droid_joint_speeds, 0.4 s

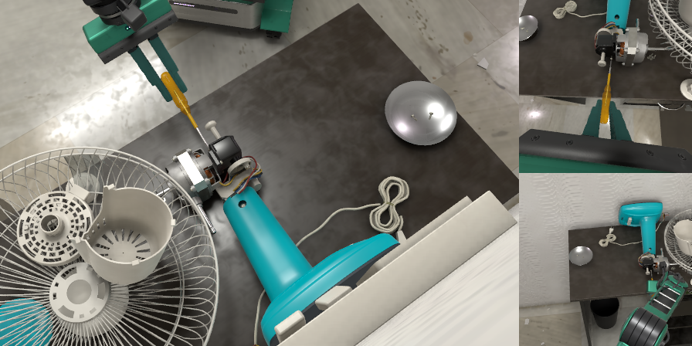R joints 0 40 11 91 -16 32 -21, 966 143 37, 21 37 -90, 63 -76 -16, 17. Camera 1404 372 901, -34 -6 -94, -17 98 0

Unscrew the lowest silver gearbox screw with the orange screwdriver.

[0.70, 0.77, 0.77, -0.73, -0.75, 0.83, 0.71, 1.00]
